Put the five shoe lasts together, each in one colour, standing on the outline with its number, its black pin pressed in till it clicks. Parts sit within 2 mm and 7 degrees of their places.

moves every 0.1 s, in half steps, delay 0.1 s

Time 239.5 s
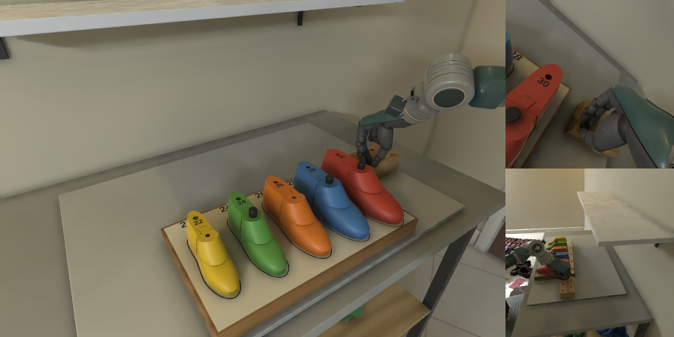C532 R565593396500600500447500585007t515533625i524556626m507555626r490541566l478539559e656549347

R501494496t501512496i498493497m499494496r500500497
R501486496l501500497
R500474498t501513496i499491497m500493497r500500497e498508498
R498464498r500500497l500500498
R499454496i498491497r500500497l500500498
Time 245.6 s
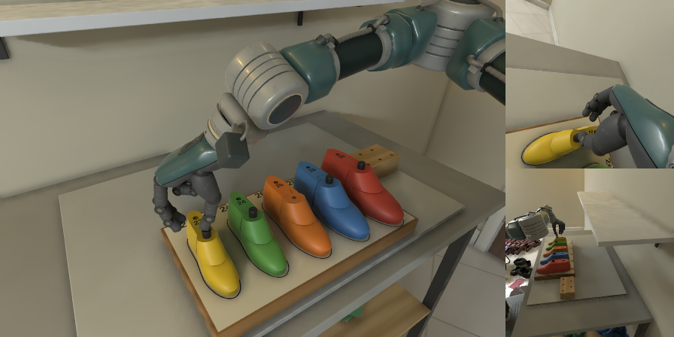C532 R478580331500600499401500514023t515528624i524566626m506566625r490540566l479539559e572523373

R502546500
hold
Rt500495503
R501542504t500490503i500504500m500504500
R501532504t500483503i500510500m500510500
R502520502t501475501i500514500m500515500e508502503
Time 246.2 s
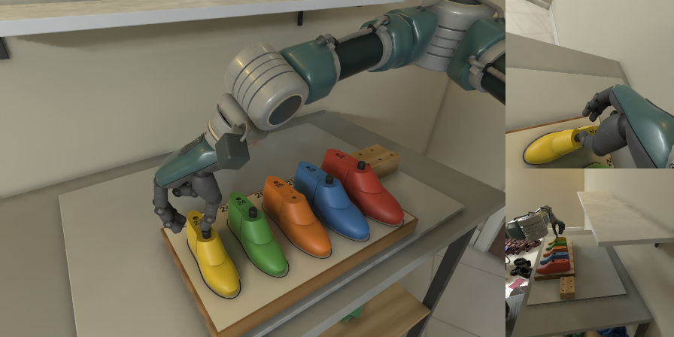C532 R478580331500600499401500514024t515528624i524567626m506567625r490540566l479539559e572524373

R504498501t500466499i500516500m500517500
R508476497t500459497i500517500m500517500
R515448496t500476497i500516500m500515500
R525434492t500498500
R548432491t500508502
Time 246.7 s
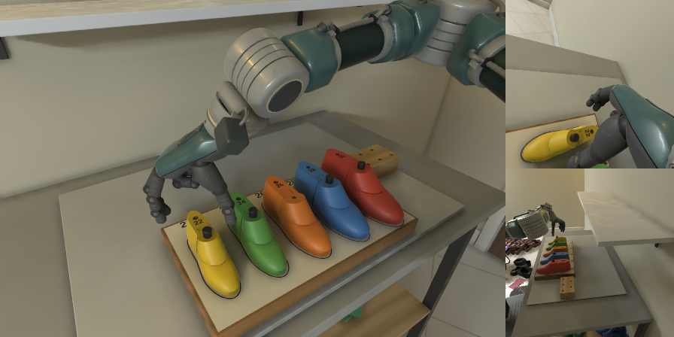C532 R479575332501600499401501514090t515488623i524593626m506592626r490540566l479539559e574520373

R572434490t500508502e571468498
R589432489
R595430487t500502500
R589436489500500500500
R574444489
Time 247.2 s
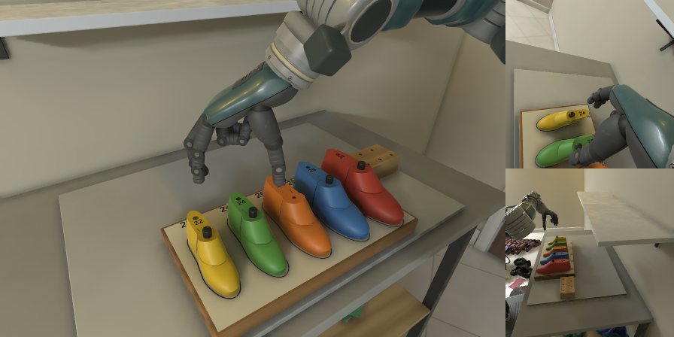C532 R499557330500600500401500514086t515496625i524597626m506597626r490540566l479539559e593513372

R552460489
R533476493
R515488496
hold
hold
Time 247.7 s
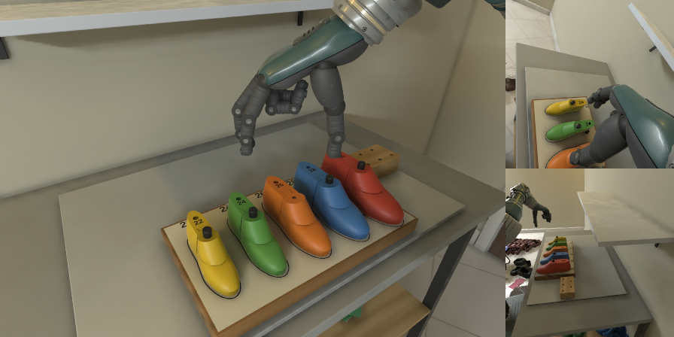C532 R512548328499600500401499515085t515497624i524597626m506597626r490540566l479539559e604512370

hold
hold
hold
R501502496
hold
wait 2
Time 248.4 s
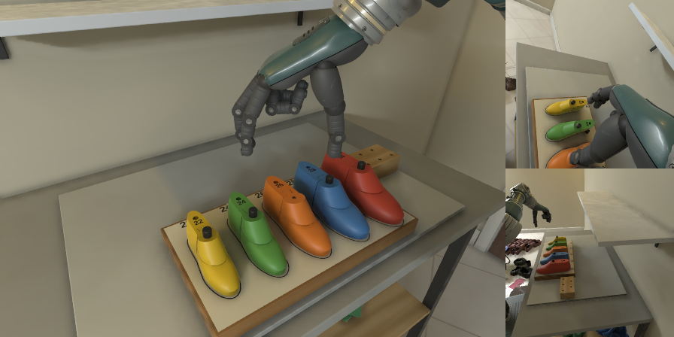C532 R512548328500600500401500515085t515497624i524597626m506597626r490540566l479539559e604512370

Rm500499500
Rt500498500i498503500m499486498
Rt500495499i495506499m498460482
Rt500493499i493507498m499454463
Rt500493499i494505498m501467454
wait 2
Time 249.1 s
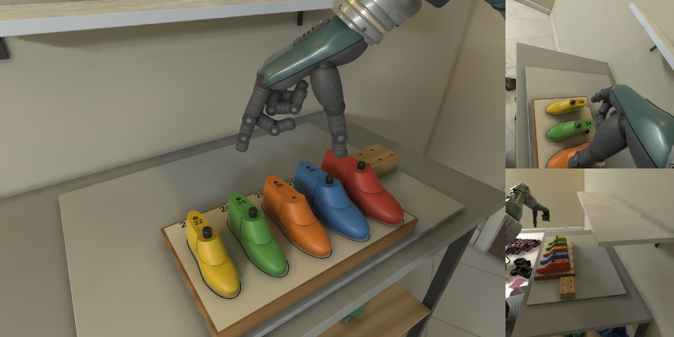C532 R512548328500600500401500515072t515489623i517605624m505547588r490540566l479539559e604512370

hold
hold
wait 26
R498496500502504500500t500501500i499496501
R495494505502512500500t500506502i499487502
R490500513504524499500t500511501i500482501
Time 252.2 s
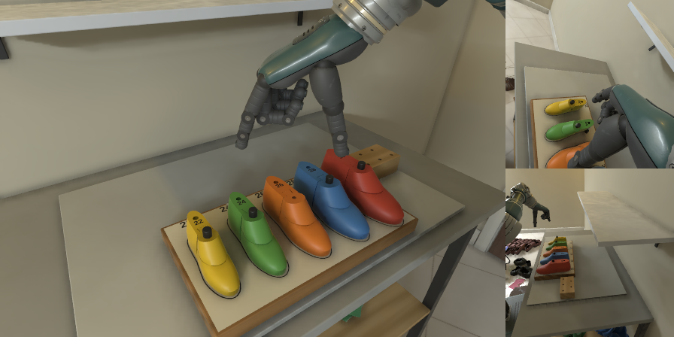C532 R511547329500600501401500517070t515489623i515603624m506543575r490540566l479539559e604512370

R485512518504534499500t500515501i500486501e485478492
R481522521506542499500i500488500e475474490
R480526525507546497500t500510500i500487500e465474491
R480528527507548497500t500511500i500489500
R480528529507550497500t500511500i500488500
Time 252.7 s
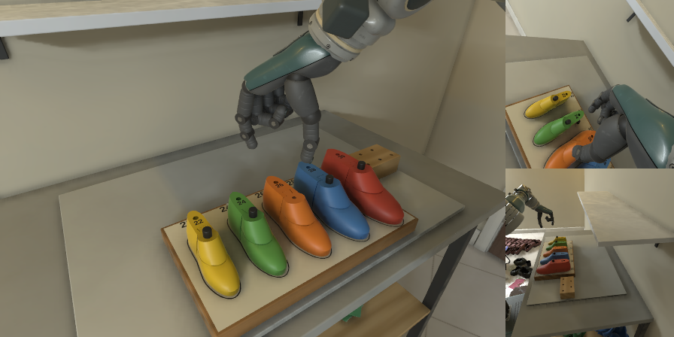C532 R507552335503600504414500550039t515507625i515578625m506543575r490540566l479539559e598506368

R478528529507550497500t500510500i500488500
R478528527507550495500t500509500i500488500
R480528527505550495500t500510500i500494500
R480530529505550495500t500511500i500496500e441488485
R480530529505548495500t500505500e439492485
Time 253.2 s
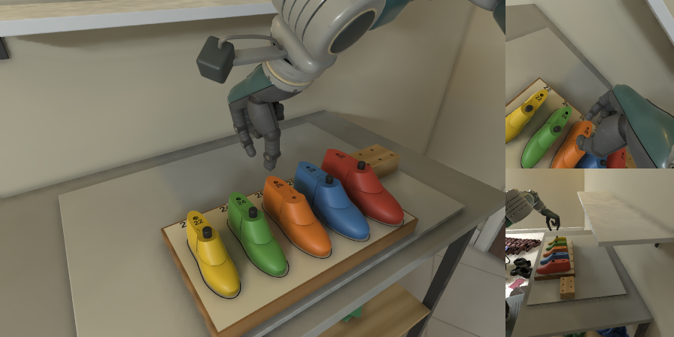C532 R502560344509599506446500584015t515523625i515563626m506543575r490540566l479539559e582501365

R478528529503548494500t500504498i501493498m500500499r500500499e439498485
R478528529503550494500t500503500i500499500r500501500
R480530529503550494500t500503499i500499499
R480530529501548492500t500508498i501494498m500500498r500500499l500500499e442510484
R479530531501548492500t500501500i500502500m500500501r500499500l501500500e443498474
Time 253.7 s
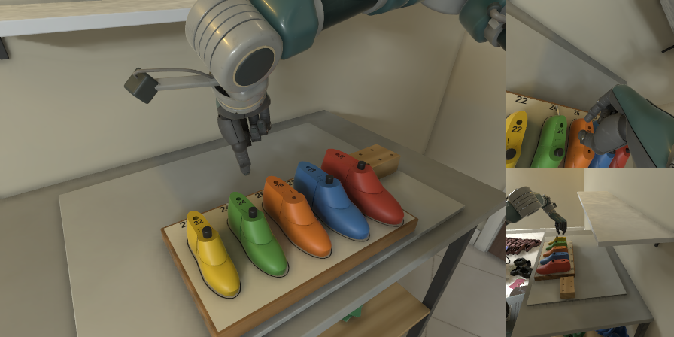C532 R496568353517598502489500599006t515530624i516559625m506543574r490541566l479539559e566501362

R477530531501550494500t500501500i500500501m500500501e445504476
R479532531501550494500t500505499i500496499m500500498r500500498l500500499
R482536530499548494500t501513496i502488495r500500497l500500497
R484538526499546494500t499498501i499505501m500500501r500500501l500500501
R487544518499540496500r500500502
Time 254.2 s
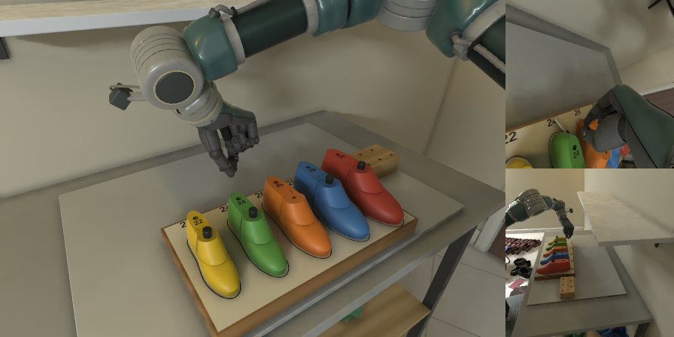C532 R491577362523597492535500594000t516539622i517551622m506543572r490540563l479539557e551506357

R492550511499532496500l500500502
R497550506500520498500
R498544502500510500500
R500524500500504500500
R500508498
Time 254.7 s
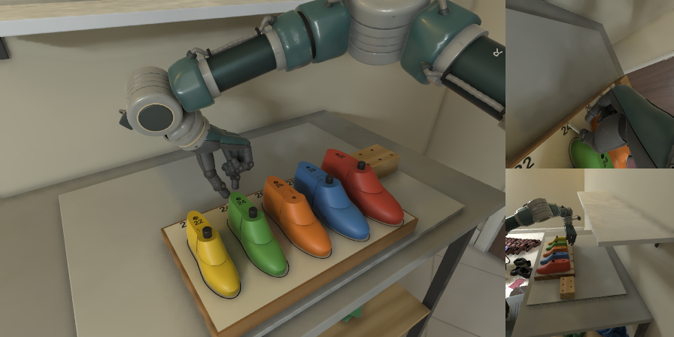C532 R490590364523596486554500584006t514532624i515561625m506544575r490540566l479539560e543516358

hold
hold
R501512494e496502497
R505526493500502500500e494508499
R505530491
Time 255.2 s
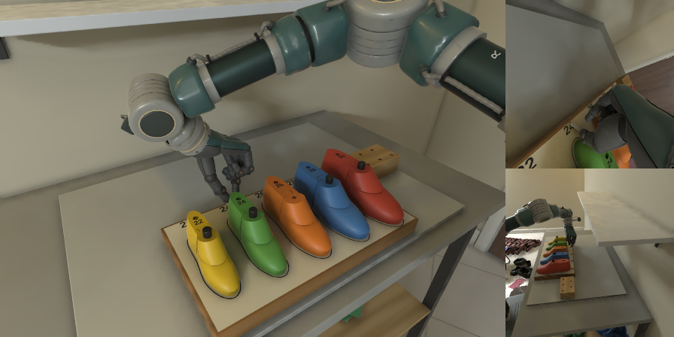C532 R490592364523596486554500584006t514532624i515561625m506544575r490540566l479539560e543517358

R505526493
R505516495
R505510495
hold
hold
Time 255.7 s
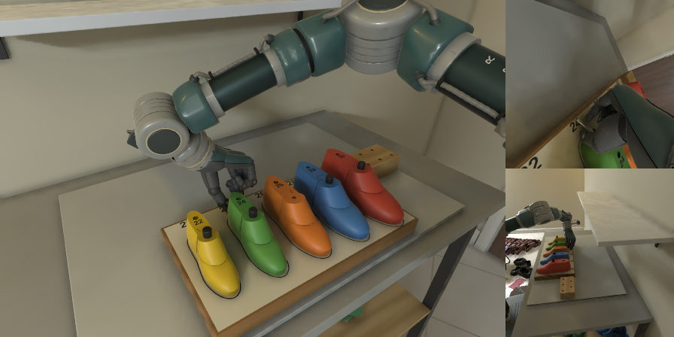C532 R491597363522596486555499584006t514532624i515561625m506544575r490540566l479539560e543519358

R500502498t500503500i500498500
R500504498t501505500i501495500
hold
R499504496t501504500i501494500
Rt500504500i501493500
Rt500504500i501492499
